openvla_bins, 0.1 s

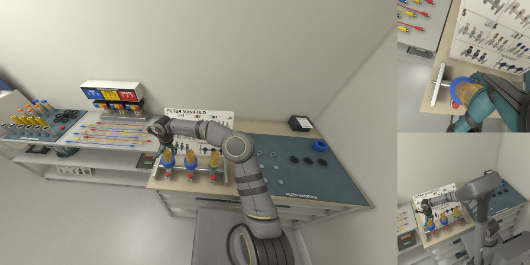R -183 130 687, -42 88 21, 47 1 88, 81, tips 12 -29 91, 19 111 89, 3 112 90. Base. Camera 1550, 0 -69 -73

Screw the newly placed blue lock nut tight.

131 128 128 137 120 135 255 128 129 129 128 128 128 128 128 128 128 128 128
